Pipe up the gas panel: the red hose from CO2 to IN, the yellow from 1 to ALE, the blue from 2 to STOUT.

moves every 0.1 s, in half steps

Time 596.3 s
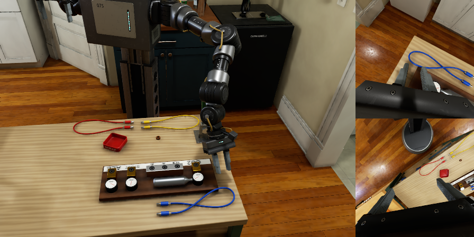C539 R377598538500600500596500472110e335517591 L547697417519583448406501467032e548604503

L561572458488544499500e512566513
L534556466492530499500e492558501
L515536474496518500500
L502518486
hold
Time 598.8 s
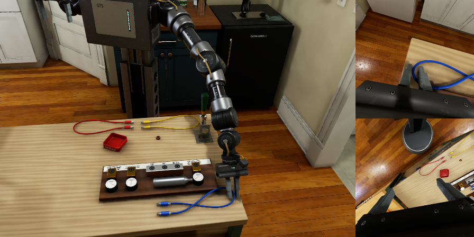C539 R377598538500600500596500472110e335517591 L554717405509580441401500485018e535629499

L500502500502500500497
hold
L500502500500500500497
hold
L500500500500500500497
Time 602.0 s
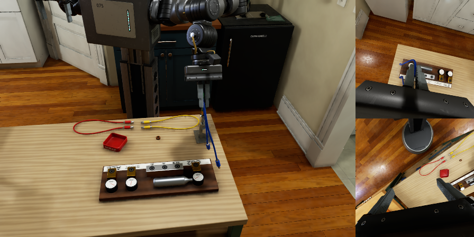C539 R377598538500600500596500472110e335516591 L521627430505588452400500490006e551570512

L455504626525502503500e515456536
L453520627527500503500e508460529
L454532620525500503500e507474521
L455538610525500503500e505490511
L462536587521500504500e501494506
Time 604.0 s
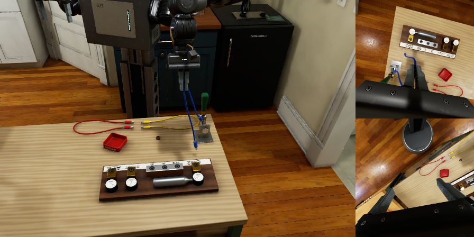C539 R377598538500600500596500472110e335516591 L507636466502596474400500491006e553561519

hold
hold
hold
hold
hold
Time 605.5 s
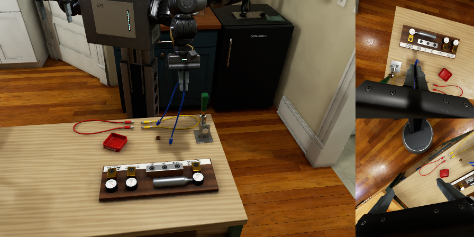C539 R377598538500600500596500472110e335516591 L507636466502596474400500491006e553561519

hold
hold
hold
hold
hold
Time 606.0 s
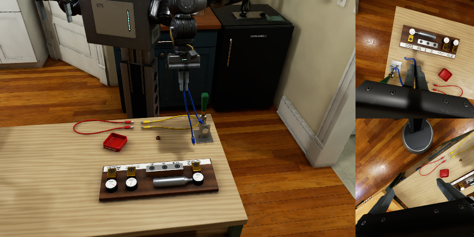C539 R377598538500600500596500472110e335516591 L507636466502596474400500491006e553561519

hold
hold
hold
hold
hold
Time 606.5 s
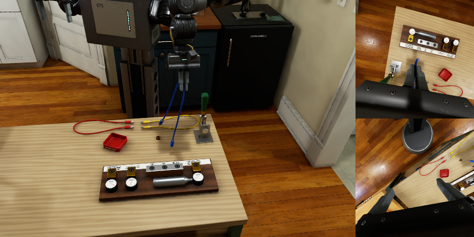C539 R377598538500600500596500472110e335516591 L507636466502596474400500491006e553561519

hold
hold
hold
hold
hold
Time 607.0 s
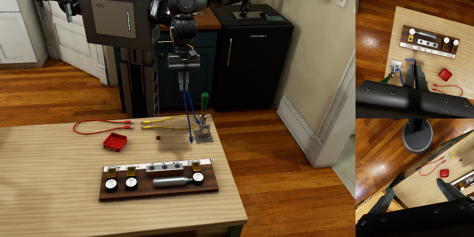C539 R377598538500600500596500472110e335516591 L507636466502596474400500491006e553561519

hold
hold
hold
L483506496496500500500
L463514492490500499500
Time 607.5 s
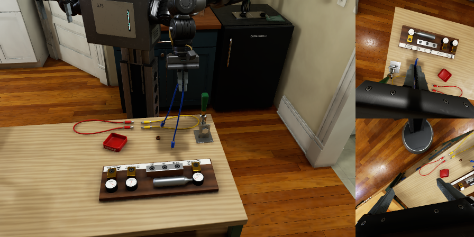C539 R377598538500600500596500472110e335516591 L505637465502596472400500491006e553561519

L436528486482502498500
L413540480475504497500
L401550480473504497500e420498441
L397556480474504499500e406500437
L397562482478504501500
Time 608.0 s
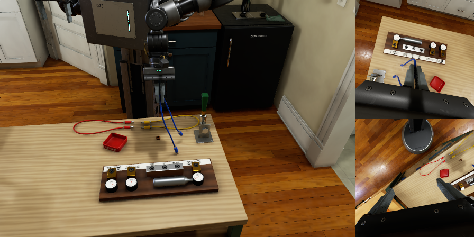C539 R377598538500600500596500472110e335517591 L483649460503588453400500494006e536560506

L401564484482504500500
L403568484486504500500
L407572485488504499500
L410576487492504501500e402562454
L414580488494504501500e412580458
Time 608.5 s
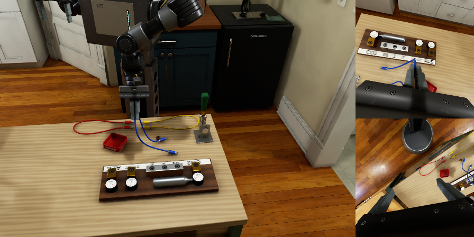C539 R377598538500600500596500472110e335517591 L458667457502583444400500497006e508571492

L420586490e415584466
L428592491496502500500e418580476
L434598490496502500500e423582483
L440602491496502500500e442596489
L451606492e457608493
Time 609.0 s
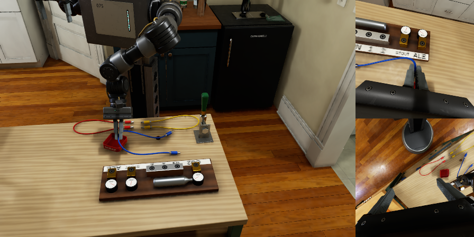C539 R377598538500600500596500472110e335517591 L441692455501582442400500498006e488592486

L459610493498502500500
L471604493
L479596495
L486574498e491566507
L492546497e503554508
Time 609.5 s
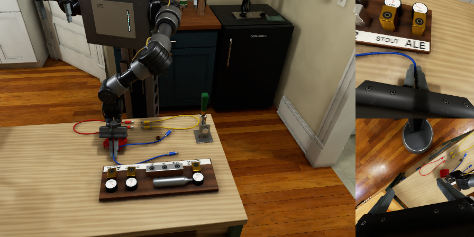C539 R377598538500600500596500472110e335517592 L434714454500581442400500499006e480615487

L500522498498500500500
hold
hold
hold
hold
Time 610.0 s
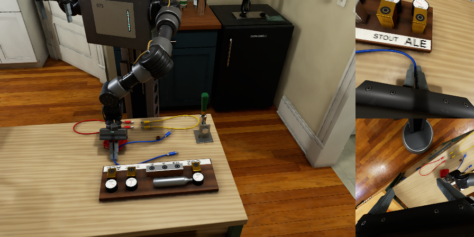C539 R377598538500600500596500472110e335517591 L434716454500581441400500499006e481618487

L500500500500500500520
hold
hold
hold
L500500498
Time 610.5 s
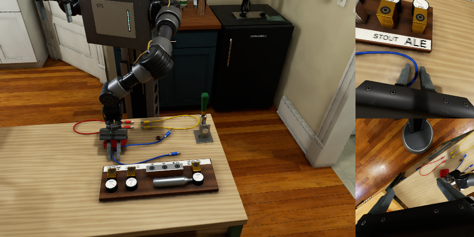C539 R377598538500600500596500472110e335517591 L434716454500581441400500499026e481618487

hold
L500500500
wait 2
L501482506500502500500
L501460512502506500503
L501428528508516499500
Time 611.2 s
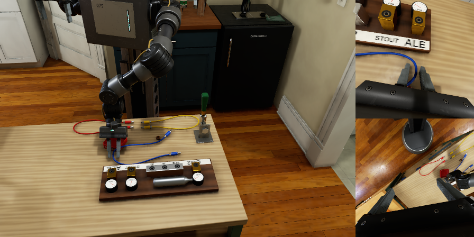C539 R377598538500600500596500472110e335517591 L434713454499581441400500501026e482616487

L504408546516528498506
L505406558524540497500
L510420565530550494503
L508438567531556490500e565430504
L508452567531558488500e547438506
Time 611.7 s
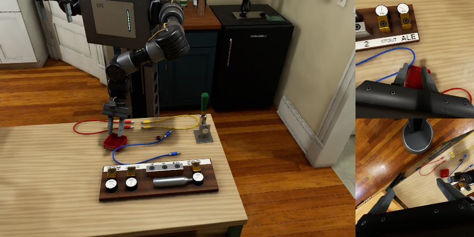C539 R377598538500600500596500472110e335517591 L436692469486591461407500536035e498597485

L508464566528558484500e529452507
L508476566528558482503
L508490567526558479500
L509502569523558477500
L509516569521556475500
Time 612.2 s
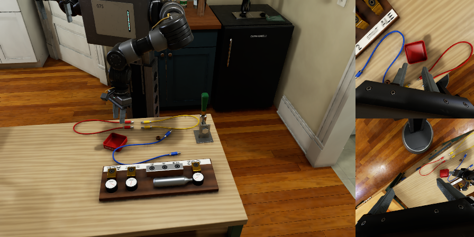C539 R377598538500600500596500472110e335517592 L438687485489599490436501577038e499589486

L510530567519556473500
L510544567517556472500
L512554565512556470500
L513566555509550473500e408538505
L512576545505544475500e414548507
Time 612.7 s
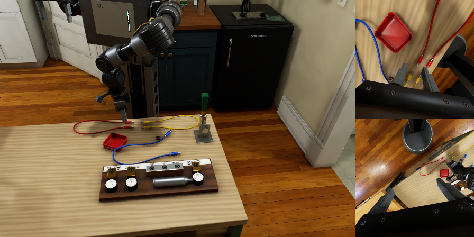C539 R377598538500600500596500472110e335517592 L441699502512599502479500598038e480594486

L507566527502530484500e438544506
L506546513501516492500
L504522503
L502508502500502500500
hold
